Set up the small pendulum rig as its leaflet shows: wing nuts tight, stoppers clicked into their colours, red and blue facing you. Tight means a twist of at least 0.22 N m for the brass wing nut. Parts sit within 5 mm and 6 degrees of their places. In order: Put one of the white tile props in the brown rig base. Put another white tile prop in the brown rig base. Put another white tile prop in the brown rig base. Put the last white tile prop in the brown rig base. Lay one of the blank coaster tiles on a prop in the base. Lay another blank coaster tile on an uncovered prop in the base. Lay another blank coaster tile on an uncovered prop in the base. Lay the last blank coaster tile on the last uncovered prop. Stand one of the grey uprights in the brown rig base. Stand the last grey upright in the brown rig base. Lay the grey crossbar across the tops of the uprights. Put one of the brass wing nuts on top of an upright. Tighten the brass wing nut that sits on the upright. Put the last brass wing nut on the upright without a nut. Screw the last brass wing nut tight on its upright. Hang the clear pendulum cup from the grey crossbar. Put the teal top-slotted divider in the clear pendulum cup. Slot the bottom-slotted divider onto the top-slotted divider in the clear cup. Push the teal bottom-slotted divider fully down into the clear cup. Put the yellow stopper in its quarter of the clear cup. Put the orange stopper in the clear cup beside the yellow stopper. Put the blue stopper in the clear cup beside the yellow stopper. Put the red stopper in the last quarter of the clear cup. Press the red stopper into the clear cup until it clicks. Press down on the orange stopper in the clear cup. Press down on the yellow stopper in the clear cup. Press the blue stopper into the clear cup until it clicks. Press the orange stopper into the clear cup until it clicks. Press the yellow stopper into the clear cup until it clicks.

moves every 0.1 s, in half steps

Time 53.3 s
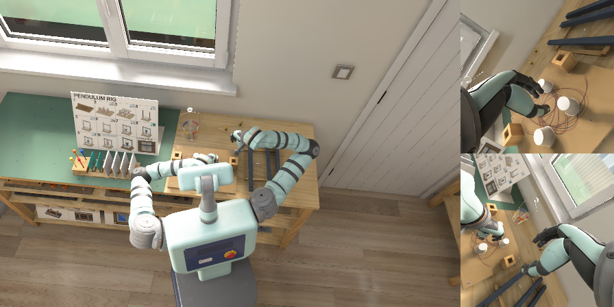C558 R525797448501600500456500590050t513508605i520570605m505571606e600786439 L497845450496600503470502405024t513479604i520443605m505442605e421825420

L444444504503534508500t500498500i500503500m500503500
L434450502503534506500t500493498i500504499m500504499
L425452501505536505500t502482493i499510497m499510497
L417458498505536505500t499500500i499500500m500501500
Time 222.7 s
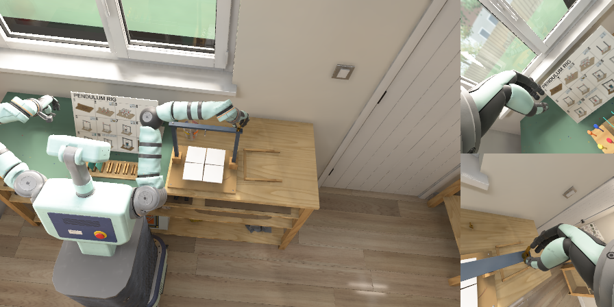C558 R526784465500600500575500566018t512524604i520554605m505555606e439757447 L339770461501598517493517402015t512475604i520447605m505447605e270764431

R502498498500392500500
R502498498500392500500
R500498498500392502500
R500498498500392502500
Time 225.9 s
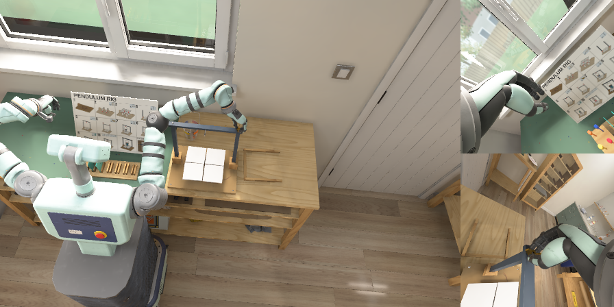C558 R526789465500600501576501435007t512530604i520549605m506550605e441772455 L339770461501598517493517402015t512475604i520447605m505447605e270764431

R501498496500596500500
R501496496500554498500
R499496496500516500500
Rt502506499i499498500m499494498
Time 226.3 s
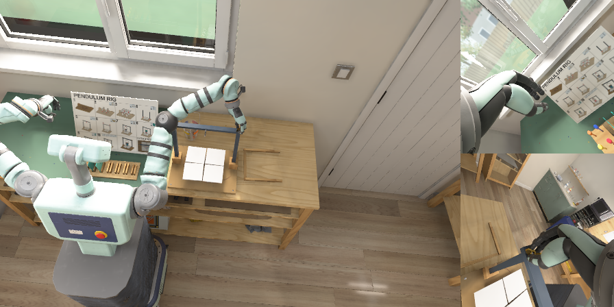C558 R526789465501600500549500413007t513530604i520549605m506550605e451769453 L339770461501598517493517402015t512475604i520447605m505447605e270764431

Rt502505499i499499500m499495498
hold
Rt502505498m500496498
Rt501504499i500499500m500497499
Rt501502500i500499500m500499500
Rt500500501i500501500m500501500
Rt500499500m500501500
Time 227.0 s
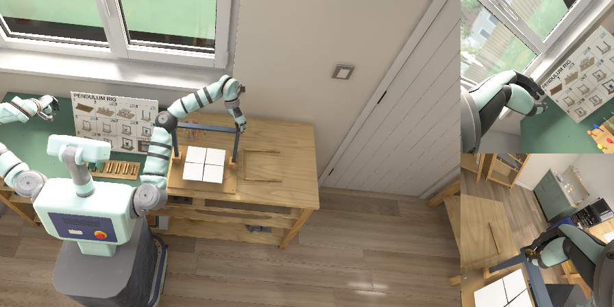C558 R526789465500600500550500413010t512528605i520549605m505550606e451769453 L339770461501598517493517402015t512475604i520447605m505447605e270764431

Rt500499500i500502500m500502500
Rt500498499i500503500m500502500
Rt500497500i500503500m500503500
hold
Ri500502500
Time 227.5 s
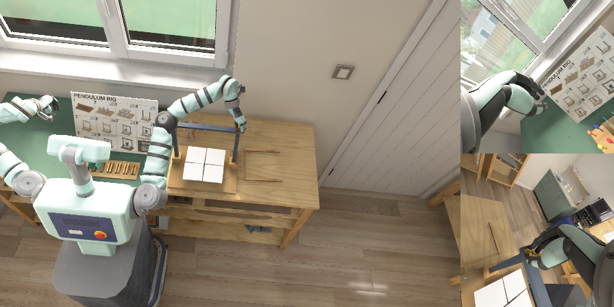C558 R526789465500600500550500413017t512524605i520554605m505554606e451769453 L339770461501598517493517402015t512475604i520447605m505447605e270764431

hold
hold
R499482496
R499464496500498500500
R500470498500464502500e479490497
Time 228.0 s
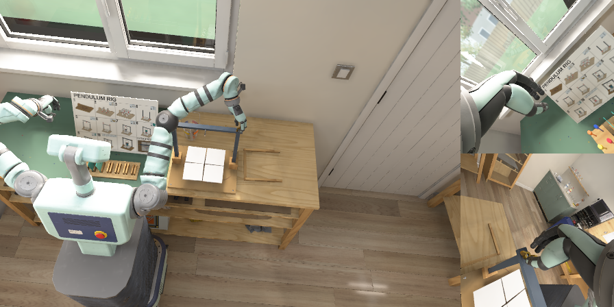C558 R526784465500600500553500415017t512524605i520554605m505554606e452767452 L339770461501598517493517402015t512475604i520447605m505447605e270764431

R500486498500420502500e441512511
R497494496502398498500e429514512
R497496496501392496500
R499494496500390498500
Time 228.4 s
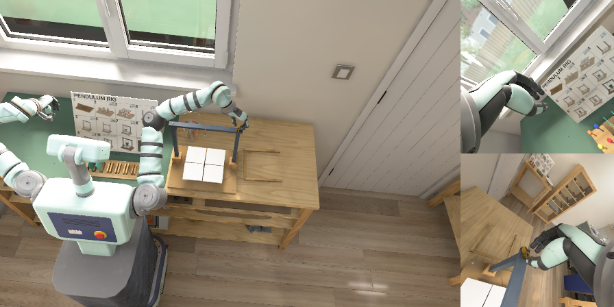C558 R526784465499600501597501476017t512524605i520554605m505554606e439768453 L339770462501598517493517402015t512475604i520447605m505447605e270764431

R501496496500392498500
R503498495500392498500
R501498496500392498500e511434462
R501498496500394500500
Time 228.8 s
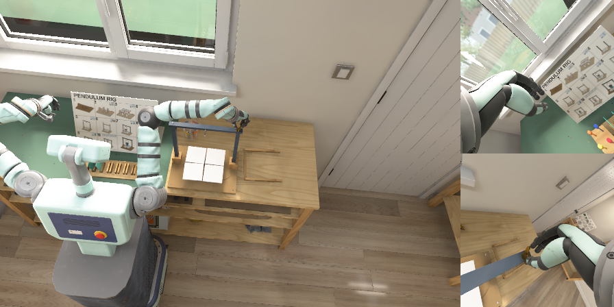C558 R526784465500600500584500555017t512524605i520554605m505554606e437757447 L339770461501598517493517402015t512475604i520447605m505447605e270764431

R500498498500392500500
R502496498502392500500
R502496498502390502500
R502498498500390502500
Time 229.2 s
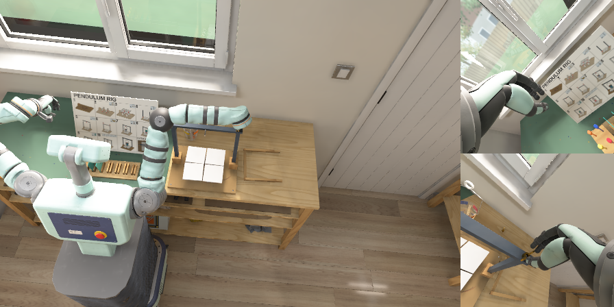C558 R526784465500600500517500599017t512524605i520554605m505554606e451743436 L339770461501598517493517402015t512475604i520447605m505447605e270764431

R500498498500392500500
R499498496500392500500
R499498496500394502500
R499512496500428502500
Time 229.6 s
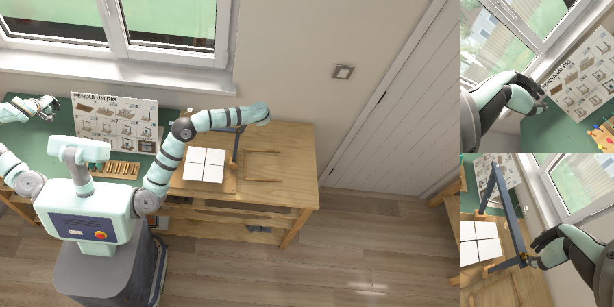C558 R526784465500600500442500582017t512524605i520554605m505554606e472742425 L339770461501598517493517402015t512475604i520447605m505447605e270765431

R501532494e526514498
R497526496500496500500e505506505
R495506497e501504506
hold
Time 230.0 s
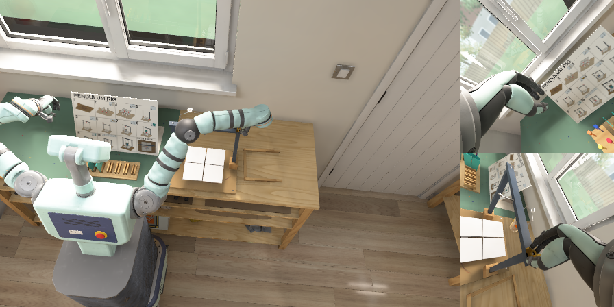C558 R526789465500600500438500578017t512524605i520554605m505554606e475744425 L339770461501598517493517402015t512475604i520447605m505447605e270764431

Rt500503500i500499500m500498500
Rt501503499m500498499
Rt502514495i500494498m500493497
Rt500502500i500497500m500497500
Rt500506498i500497499m500497499
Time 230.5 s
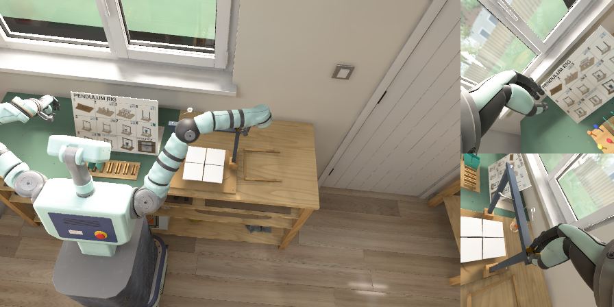C558 R526789465500600500438500579009t513530603i520551605m505551605e475744425 L339770461501598517493517402015t512475604i520447605m505447605e270764431

Rt501518493i499492497m500491496
R500498498500502500500t503528486i498488495m499487493
R500498498500536500500t503525488
R498498498500582500500m499486493
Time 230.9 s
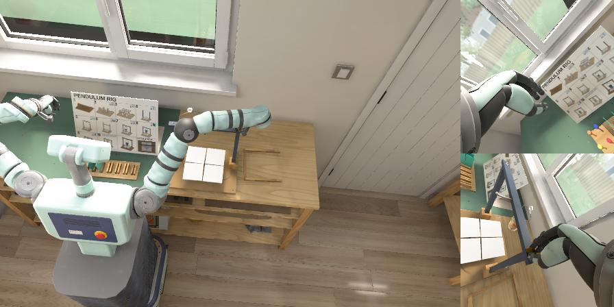C558 R527789465500600500447500585005t513533603i520550604m504551605e472743426 L339770461501598517493517402015t512475604i520447605m505447605e270764431

R496498499500606500500i498488496m500485493
R498496498500610500500t503521490i498490496m500487493
R500498498500610500500t502518492i498491497m501489495
R500500498500610500500t502513494i499493497m501491495
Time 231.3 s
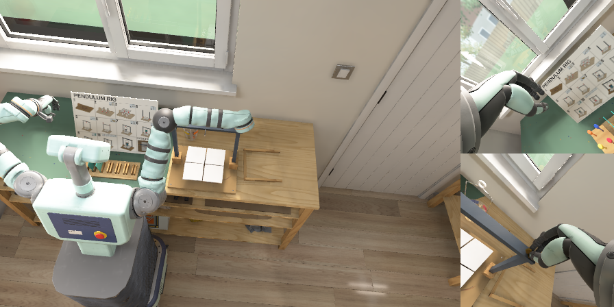C558 R526788465499600500525500597000t512536602i519546603m504550605e452745437 L339770461501598517493517402015t512475604i520447605m505447605e271764431

R502502498500610500500t502510496i500498499m501493497e413556557
R502502498500610500500t503507497i499500500m499494497
R502502498498610500500t503505498i500501500
R500502500498610500500i500501501m499495498
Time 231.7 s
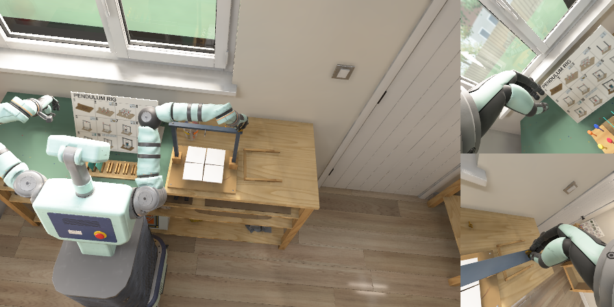C558 R526788465499600501589501546001t511536602i519547603m505551605e436758448 L339770461501598517493517402015t512475604i520447605m505447605e270764431

R502502500500610498500t502505499
R502502498500610498500t502506498i500499500m500494498
R502502498498612500500
R504504497498612500500t502504499i499500500m500495498
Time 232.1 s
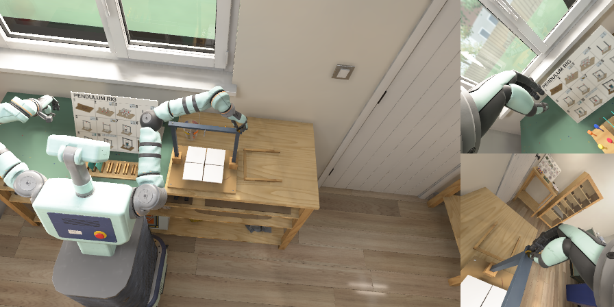C558 R526788465499600501594501465001t511536602i519547603m505551605e437770454 L339770461501598517493517402015t512475604i520447605m505447605e270764431

R504504497498610500500t502503499i500501500
R502504498500608500500t502502499
R503502495498574500500t503503499m500494498
R503502495498528500500t504504499i500499500m499492497
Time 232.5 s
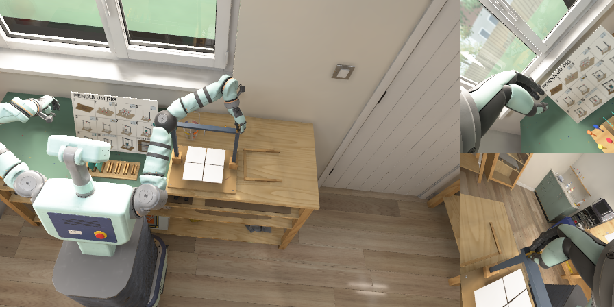C558 R526788465500600500548500412002t510535602i519547603m506552605e452767452 L339770461501598517493517402015t512475604i520447605m505447605e270764431

R500502498500506500500t504509497i499497499m499491496
hold
Ri500498500m499492497
Rt503507498i500499500m499493497
Rt501503499m500497499
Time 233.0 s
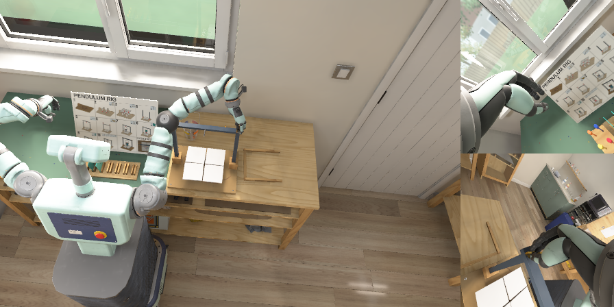C558 R526788465500600500545500411001t510535602i519546603m505552605e452767452 L339770461501598517493517402015t512475604i520447605m505447605e270764431

Rt500499500i500501500m501500500
Ri500502500m500501500
Rt500498500i500502500m500502500
Rt500496500i500503500m500502499
hold
Rt500496501m500501500
Rt500496501i500502500
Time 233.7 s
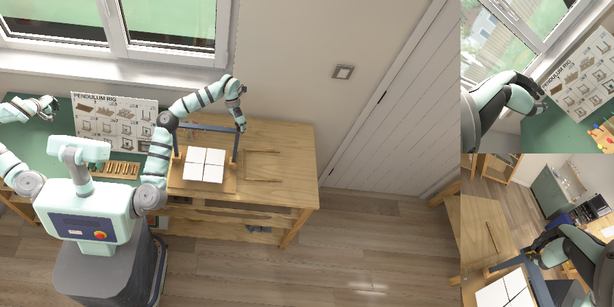C558 R526788465500600500545500411006t511534601i519550603m506555605e452767452 L339770461501598517493517402015t512475604i520447605m505447605e270764431

R499486496t499496502i500501500
R499466496500498500500t499496502i500499500
R500470498500464500500t500496501i500499500e478490499
R500488498500422500500t501496501i500502501e435510512
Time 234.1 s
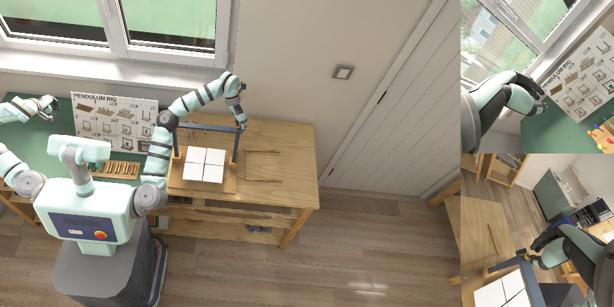C558 R527784465500600501555501416010t510529603i519550603m506555605e451765451 L339770461501598517493517402015t512475604i520447605m505447605e270764431

R495494497500400500500t502496501i501504502
R495494497500396498500t502497501
R499494496500394498500t501497501
R501496496500396498500i500501500
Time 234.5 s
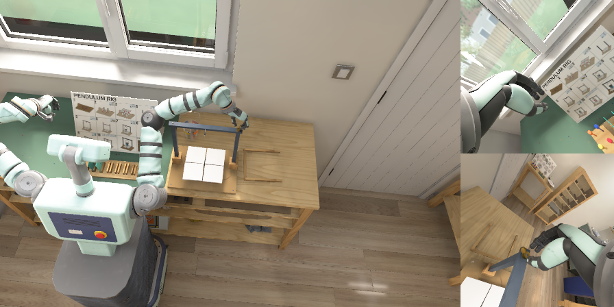C558 R526784465499600500598501479016t512525604i520554605m506555605e437765452 L339770462501598517493517402015t512475604i520447605m505447605e271764431

R503498495502396498500
R501498496500396498500e505436463
R501498496500396498500
R500498498500396500500
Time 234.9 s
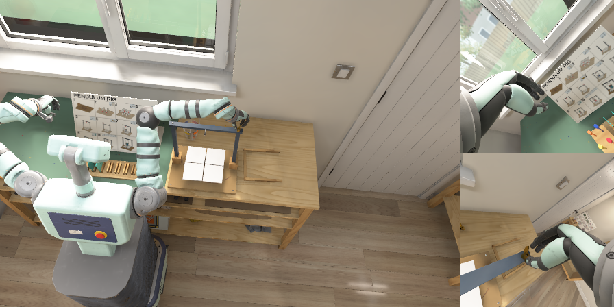C558 R526784465501600500584500555018t512524604i520554605m506555605e437752444 L339770461501598517493517402015t512475604i520447605m505447605e270764431

R502498498500396502500
R502498498500394502500
R502498498500394500500
R501498496500394500500e597472441
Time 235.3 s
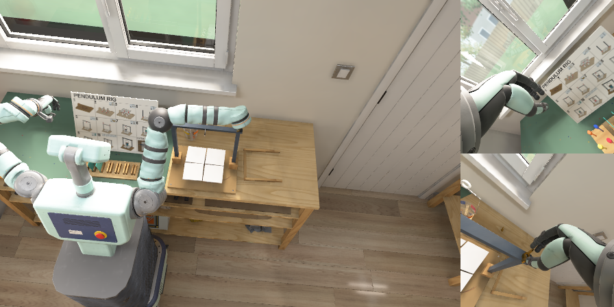C558 R526784465501600500520500598018t512524604i520554605m506555605e453741433 L339770461501598517493517402015t512475604i520447605m505447605e270765431

R499498496500394502500
R499498496500394502500
R500498498502396502500
R500500498500398502500
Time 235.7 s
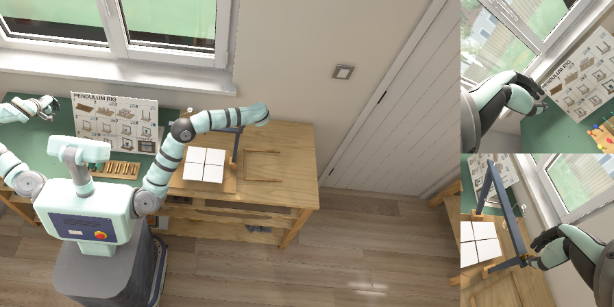C558 R526784465500600500443500582018t512524604i520554605m506555605e475741422 L339770461501598517493517402015t512475604i520447605m505447605e270765431

R501514494500432500500e559542500
R501530494e513522518
R497524496500496500500
R495506497
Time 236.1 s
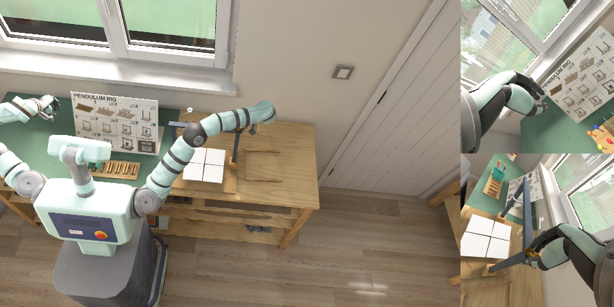C558 R527789465500600500421500561018t512524604i520554605m506555605e482747423 L339770461501598517493517402015t512475604i520447605m505447605e270764431

hold
Rt501502500i500499500m499498500
R499498496m499499500
Rt502514496i499494498m499494497
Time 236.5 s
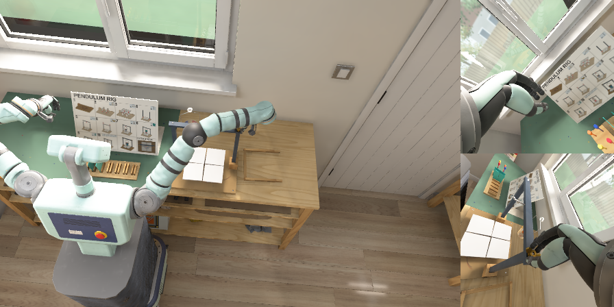C558 R527789465500600500421500561016t513525604i520554605m505554605e481747423 L339770461501598517493517402015t512475604i520447605m505447605e270764431

Rt500503500i500497500m500496500
R498496498t501509497i500496499m500496499
Rt502521490i499490496m500490495
R498496498500502500500t504530483i498486494m499485492
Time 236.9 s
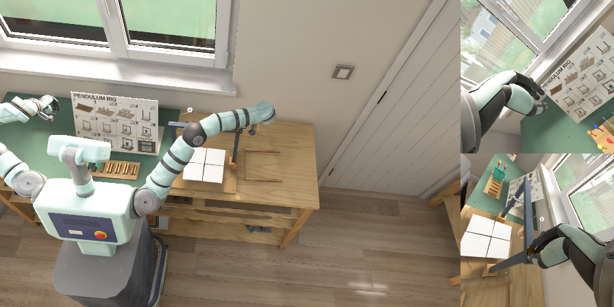C558 R527789465500600500421500561006t514532603i520549604m505551604e481747423 L339770461501598517493517402015t512475604i520447605m505447605e270764431

R498498498500536500500t503526486i498488495m499487493
R498498498500578500500t502524488i497488495m500485493
R495496497500600500500t503521490i498492497
R497496496500606498500t505519492i498495498m500486494
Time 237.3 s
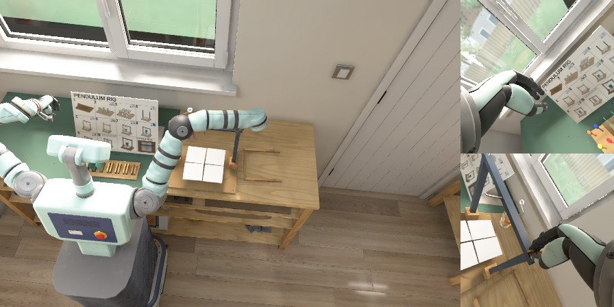C558 R526789465500600501468499595000t510538601i519542602m507553606e469742428 L339770461501598517493517402015t512475604i520447605m505447605e270764431

R500498498500606498500t507515494i499499500m498486494
R502500500500602500500t505507497i500503501m498490496e408516550
R502500498500570500500t505502499i500505502m499492497
Rt505499501i501507503m499494498
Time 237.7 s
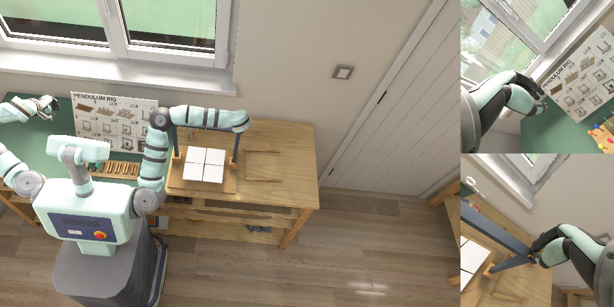C558 R526789465500600501528499596000t508536601i519544603m507553606e451744437 L339770462501598517493517402015t512475604i520447605m505447605e270764431

R503500495500506500500t506498502i501508503m499495498
Rt506499501i500503501m499497499
R502502498t506498501i500502500
Rm499498499
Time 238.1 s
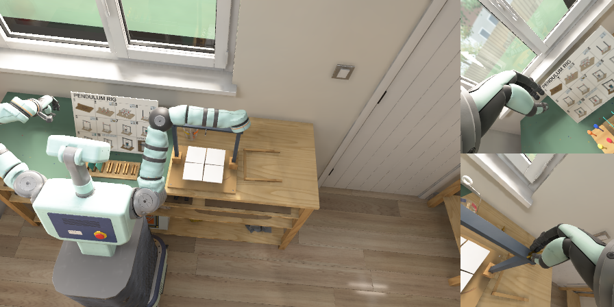C558 R526788465500600501528499596004t509535602i519549604m506553606e450744437 L339770461501598517493517402015t512475604i520447605m505447605e270764431

R500502498500518500500
R502502498500552500500t506504499i500498500m499496498
R502502498500580502500t506509497i500496499m499493497
R502504500500588502500t506510496i499494498m498490495
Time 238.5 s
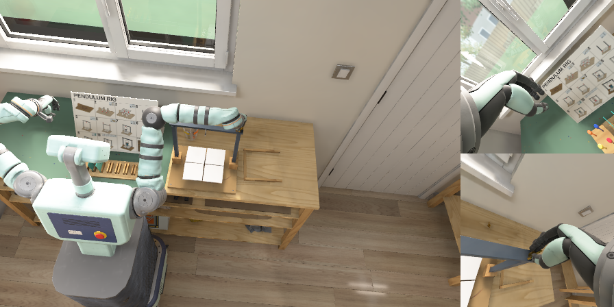C558 R526788465500600501566500575003t507535602i519547604m507554606e443749442 L339770461501598517493517402015t512475604i520447605m505447605e270764431

R502502500500572500500t506509497i499496499m498491496
R502502498500538498500t507507497i500499499
Rt508506498i500501500m499492496
Rt509504499i500502501m499493497
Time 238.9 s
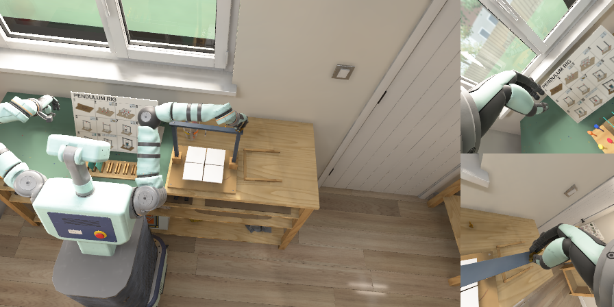C558 R526788465501600501582499558002t505535601i519545603m507554606e437756447 L339770461501598517493517402015t512475604i520447605m505447605e270764431

R503502493
Rt509505499i500501500m498492497
hold
hold
Rt509504499m498493497
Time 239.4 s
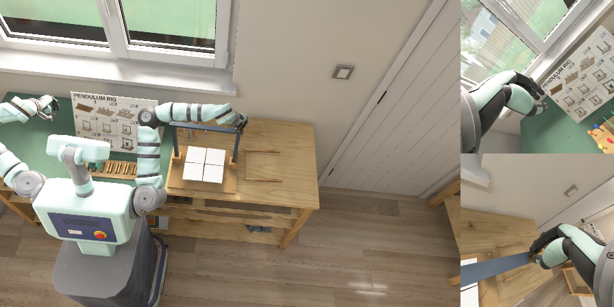C558 R526788465501600501582499558002t505535601i519546603m507553606e437756447 L339770461501598517493517402015t512475604i520447605m505447605e270764431

Rt508501501i501503501m499496498
Rt508490503i501511502m499504499
Rt506479503i501519502m499512499
Rt506476503i501518501m499515500
Rt508474502m498514500
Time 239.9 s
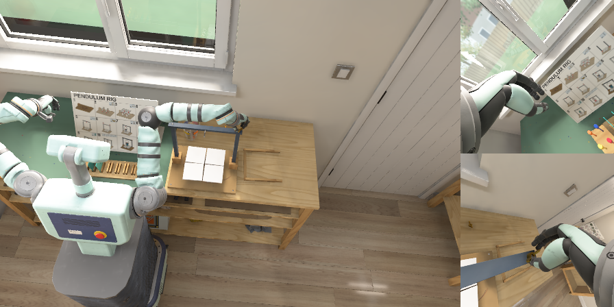C558 R526789465501600501582499557029t509522604i520564605m506564605e437756447 L339770461501598517493517402015t512475604i520447605m505447605e270764431

R500500498500502500500i500505500m499506500
Rt502495500m499501500
Rt500501500m500499500
Rt499503500
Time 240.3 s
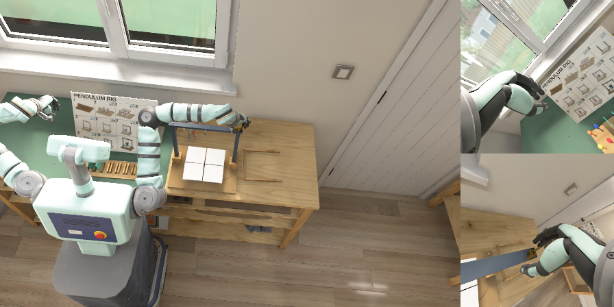C558 R526789465501600501582499557048t513508604i520568605m505569605e437756447 L339770461501598517493517402015t512475604i520447605m505447605e270764431

Ri500499500
R500484498t500507500i500494500m500494500
R500466498t500512500i500488500m500489500
R499466496500472500500t500512500i500488500m500488500
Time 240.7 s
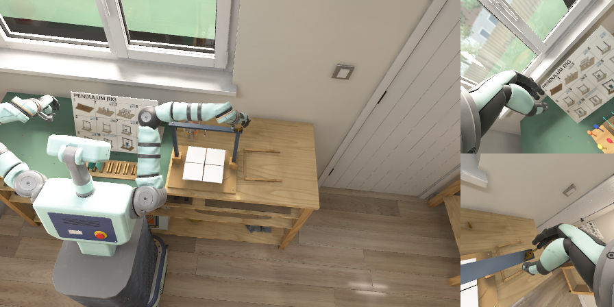C558 R526786465501600500582499557036t513515604i520562606m505564605e437755446 L339770461501598517493517402015t512475604i520447605m505447605e270764431

R499482496500428500500t500509500i500494500m500495500e544444457
R501494496500400500500t500503500i500497500m500495500e567436444
R503498495500394500500t500502500
R502498498500394502500t500503499i499496499m500497499
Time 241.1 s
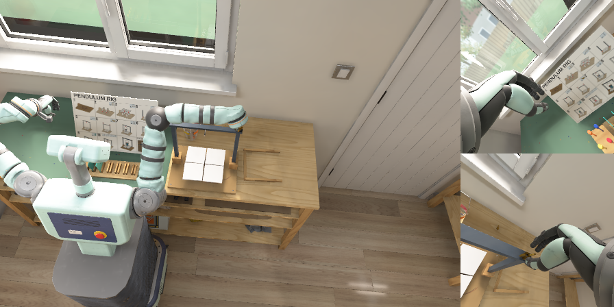C558 R526784465501600500531500595020t513522604i520556606m505556605e450743435 L339770461501598517493517402015t512475604i520447605m505447605e270764431

R500498500500392502500t501514496i499492497m500493497
R500498500502392500500t500502500i500498500m500498500
R500498498502394502500t501507498i500497499m500496499
R499510496502420502500t499494502i501504501m500503501
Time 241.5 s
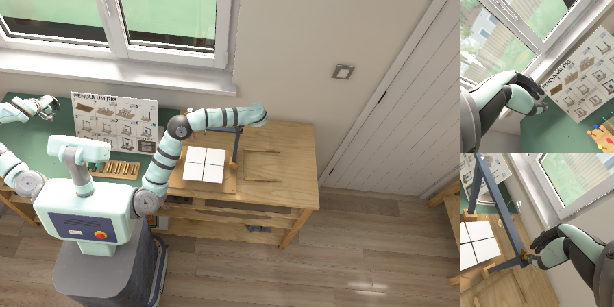C558 R526784465500600500452500587009t513529603i520551604m505551604e471741425 L339770461501598517493517402015t512475604i520447605m505447605e270764431

R501530494502466500500m500503501
R499528496i500504501e507510507
R496510499500500500500
hold
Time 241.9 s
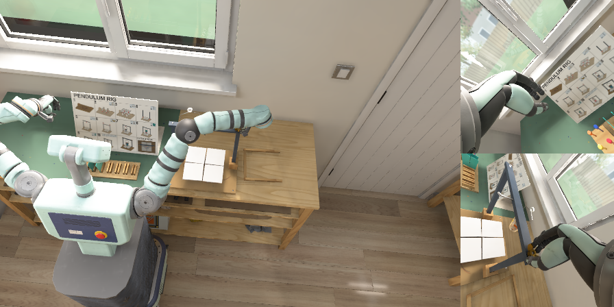C558 R526789465500600500439500579017t512525604i520554605m505554605e475744424 L339770461501598517493517402015t512475604i520447605m505447605e270764431

Rt500501500
Rt500504500i500496500m500496500
hold
Rt500504499i500499500m500498500
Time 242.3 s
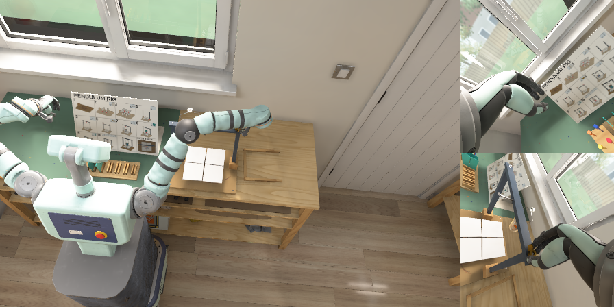C558 R526789465500600500439500579012t513527604i520552605m505551605e475744424 L339770461501598517493517402015t512475604i520447605m505447605e270764431

Rt502516495i499493498m500493497
R498498498500522500500i499494498
R498498498500558500500t501508498i500497499m500496498
R497496496500582500500t501508497i500497499m499496498
